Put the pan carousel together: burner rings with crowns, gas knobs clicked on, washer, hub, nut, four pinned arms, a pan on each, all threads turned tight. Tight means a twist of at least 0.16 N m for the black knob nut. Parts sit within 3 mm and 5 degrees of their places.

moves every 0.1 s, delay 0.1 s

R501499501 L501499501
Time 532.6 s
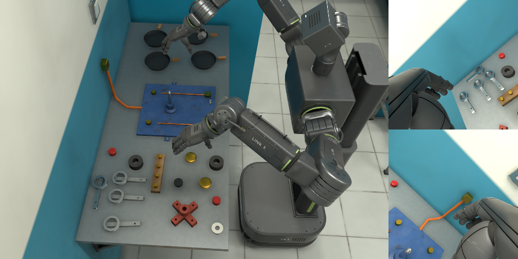C553 R487734517500600500400500501081t513490603i518589604m503590605r489590602l476588586e562693574 L502725405500600500600500499081t513510603i518411604m503410605r489410602l476412586e585700362

hold
Li501500500r500509501l500502501
Lm501500500r500536496l502520506
Li502500500m502500500r502554473l505545497
Lr502545457l506552474
Lr502522461l504534460
Ll502512467
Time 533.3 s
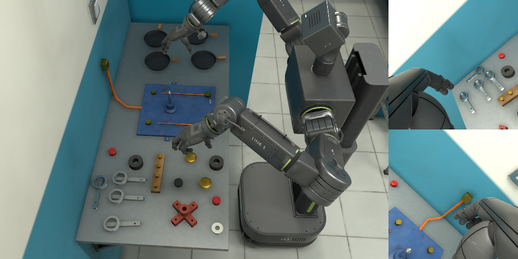C553 R487733517500600500400500501081t513490603i518589604m503590605r489590602l476588586e562693574 L502725405500600500600500499081t513510603i519411604m505410605r491463579l480456584e585700362

Ll500501487
Lr500500498l501500498
Lr500500498l500500498
Ri501500500r500491501l500498501
Rm501500500r500464495l502480506 Lr500500498l500499498
Ri502500500m502500500r502446473l505455497
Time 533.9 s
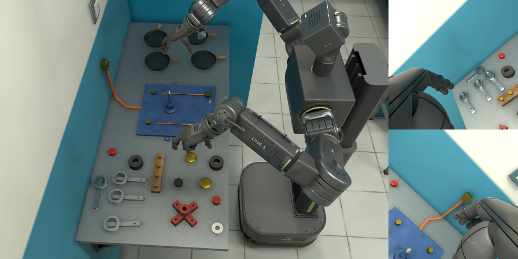C553 R487733517500600500400500501081t513490603i518589604m503590605r489588602l476587586e562693574 L502725405500600500600500499081t513511603i520411604m505410605r491467557l482468551e585700362

Rr502455456l506448474
Rl504466460 Lr500499499
Rr501496480l502488467
Rl500499487
Rr500501496l500500496
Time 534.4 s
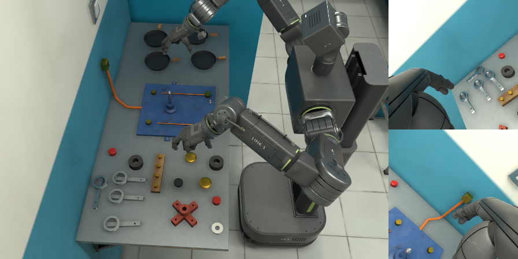C553 R487733517500600500400500501081t513489603i520589604m505590605r491533560l482532555e562693574 L502725405500600500600500499081t513511603i520411604m505410605r491466556l482467550e585700362

R502497500r500501496l500501498 L502497500
R502490500l500501498e499491499 L502489500e499491500
R501481500e499482499 L501480500e499481501
R501474501e499476499 L501474501e499474501
R501473501e499475499 L502474501e499474501
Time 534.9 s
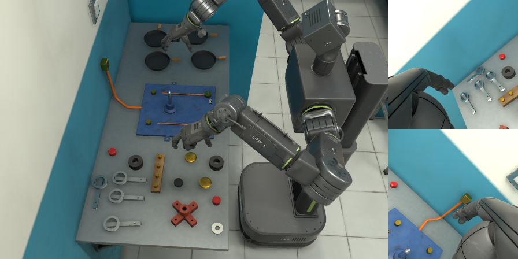C553 R487730517500600500400500501081t513489603i520589604m505590605r492534555l482533550e562690573 L502722405500600500600500499081t513511603i520411604m505410605r491466556l482467550e585698362

R502477501e499476500 L502477501e499476500
R501486500e499484500 L501486501e499484500
hold
hold
R501499501
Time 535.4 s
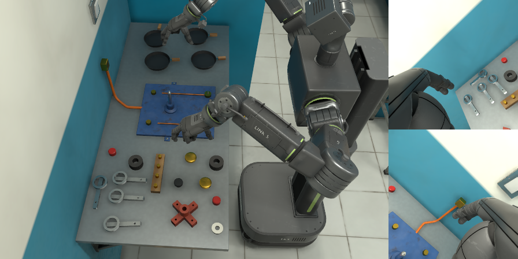C553 R487722517500600500400500501081t513489603i520589604m505590605r492534555l482533550e562681574 L502714405500600500600500499081t513511603i520411604m505410605r491466556l482467550e585689362

hold
hold
B502498500
B508491499
B518481497
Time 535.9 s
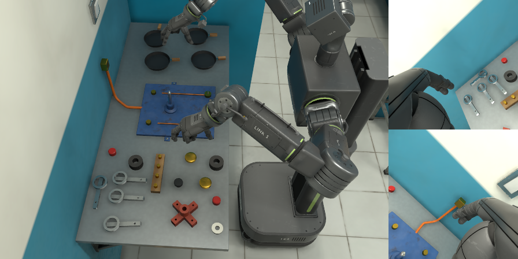C553 R487722517500600500400500501081t513489603i520589604m505590605r492534555l482533550e561681574 L502714405500600500600500499081t513511603i520411604m505410605r491466556l482467550e585689362

B528471495
B535463494
B538459493
B538459493
B535462494
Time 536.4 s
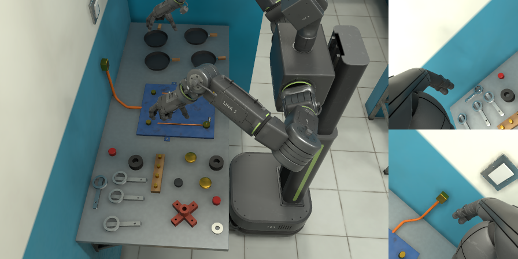C553 R470723540501600500400501504081t513489603i520589604m505590605r492534555l482533550e548682592 L482714427501600500600499496081t513511603i520411604m505410605r491466556l482467550e567689380

B528469496
B519479497
B509491498
L504499495
hold
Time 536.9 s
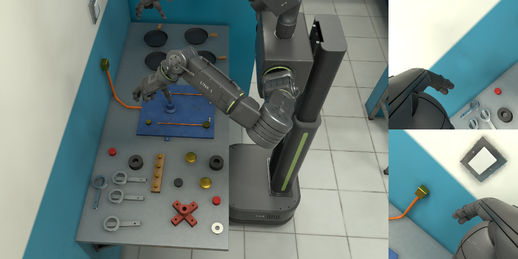C553 R460722555500600500400500505081t513489603i520589604m505590605r492534555l482533550e537681607 L471714442500600500600500495081t513511603i520411604m505410605r491466556l482467550e554689394

hold
hold
hold
hold
hold
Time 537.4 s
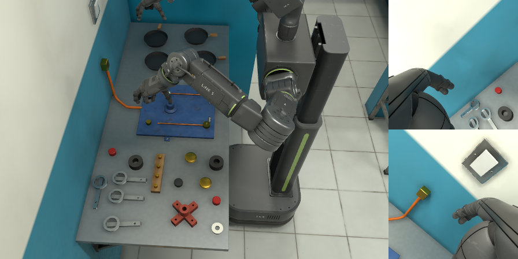C553 R460722553500600500400500505081t513489603i520589604m505590605r492534555l482533550e537681607 L471714440500600500600500495081t513511603i520411604m505410605r491466556l482467550e553689394

hold
hold
hold
hold
R502500506t500502501i500496501m500498500 L509513502500508500500t500498500i500504501m500502500e500518490
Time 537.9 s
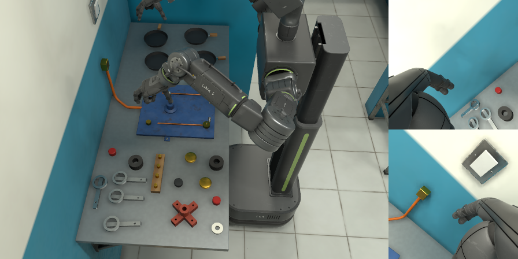C553 R461722553500600500400500505081t513489603i520589604m505590605r492534555l482533550e537681607 L472714440500600500600500495081t513511603i520411604m505410605r491466556l482467550e553689394

R504502512500499500500t500505501i500492501m500495500 L518528503500516500500t500495501i500507501m500505500e503537480
R507514521500497500500 L527542503500524500500m500505500e506554474
R509528530500496500500t500505501i500495500m500495500 L531549502500529500500t500495501m500505500e511557476
R510540538500495500500t500505500m500495500 L533552503500531500500t500493501i500502500m500502500
R511547543500495500500m500495500 L533554504500532500500t500482501i500507501m500507500r500500498l500500498
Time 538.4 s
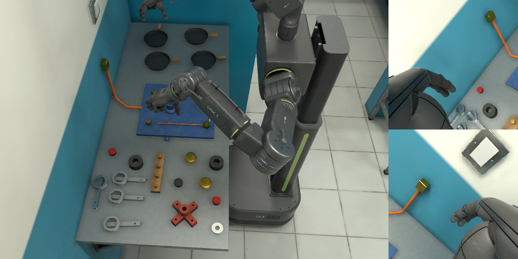C553 R463728561500600500400500501075t513495604i520580605m505584605r492534555l482533550e540685613 L481729441500600500594500466075t513505604i520418605m505416605r491466556l482467550e555705386

R512550544500495500500t500513501i500494500m500494500r500500499l501500499 L534554505500532500500t500496501i500502500m500502500r500500499l500501500
R512550544500495500500t500501500i501500500m500498500r500500501e521542533 L534554505500532500500t500504500i500498500r500500501l500501500
R512550543500495500500i500501500r500500501 L534554504500532499500t500509499r500500501l500500501
R512550543500494500500 L533554503500532499500
R512550544500494500500m500501500l500500501e524542522 L533554503500532499500
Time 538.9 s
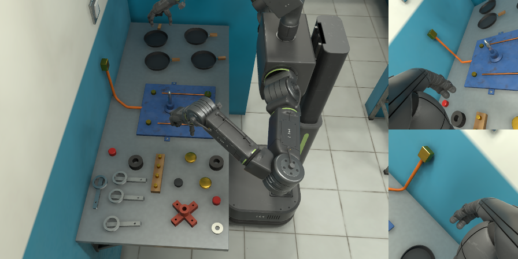C553 R467751580500600500400500493066t513500605i520579605m505579605r492534556l483533550e549702628 L495754443500600499566500425071t513502605i520418606m505419605r492466556l482468550e566726381

R512550544500495500500 L533554504500532500500e517514499
R512550544500495500500 L533554504500532500500e514506499
R511549543500495500500r500500499e524531511 L533554503500532500500e509500500
R511549543500495500500 L533554503500532500500e502496499
R511548543501495500500 L533554503500532500500
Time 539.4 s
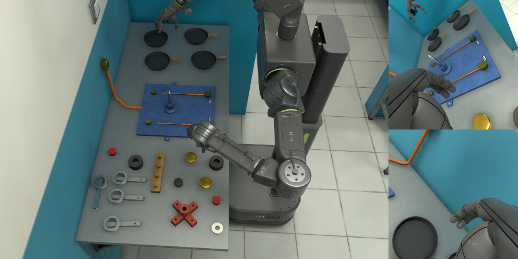C553 R472773600500600499401500484068t513499605i520580605m505580605r492534556l482533550e561718636 L510779444500600500522500403072t513503604i520418606m505419605r492466555l482467550e574732381

R510542537501496500500 L533554503500532500500
R508533529501497500500 L532552503500531500500
R505519517 L528545502500526500500
R503508508500499501500 L522535502500521500500
L514521501500513500500
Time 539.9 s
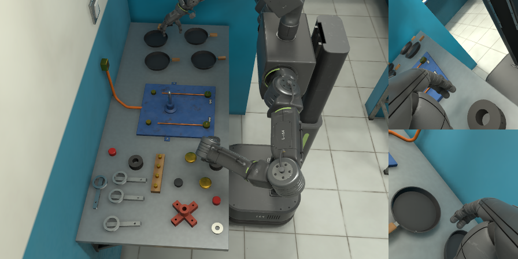C553 R475789613500600500402500479068t513499605i520580605m505580605r492534555l482533550e567725638 L523802446500600500477500403072t513503604i520418606m505419605r492466555l482467550e569731381

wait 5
R501499499
hold
hold
hold
L501507499499500500500
